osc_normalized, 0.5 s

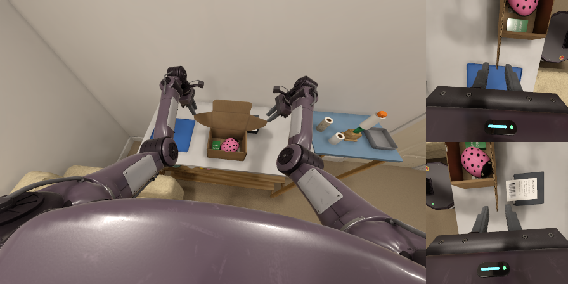R 665 -219 1034, -1 38 -93, 100 2 0, 30. L 660 184 1036, 0 -25 -97, -100 -2 0, 30. Base. Camera 127 9 1605, 52 7 -85, 13 -99 0

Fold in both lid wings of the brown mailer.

[-0.005, 0.081, -0.194, 0.001, 0.005, 0.001, 0.72, -0.003, -0.049, -0.202, 0.003, -0.009, -0.001, 0.72, 0.000, 0.000, 0.000]
